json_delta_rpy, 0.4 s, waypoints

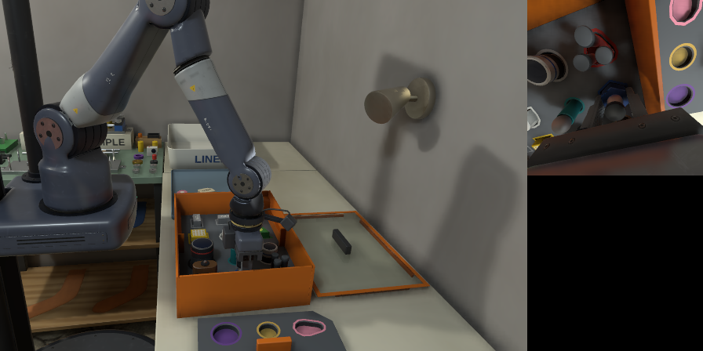R 409 -210 46, -1 0 -100, 0 -100 0, 41. Base. Camera 269 -869 533, 23 90 -36, 97 -22 7

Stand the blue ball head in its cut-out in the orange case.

{"arm": {"position": {"x": -0.4, "y": -0.1, "z": -0.5}, "grip": 0.47}}
